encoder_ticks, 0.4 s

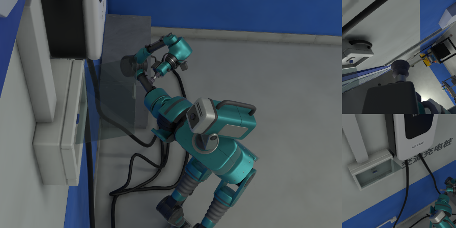R joints 136 103 4 128 -56 104 -32, 103 -277 1232, 98 8 -19, -21 30 -93, 40. Torso joints 367. Camera 967 507 2553, -49 -38 -79, -69 72 8
3593,3223,2095,3503,1414,3236,1687,40,367

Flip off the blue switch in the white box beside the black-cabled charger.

3475,3175,2180,3503,1385,3262,1711,40,405
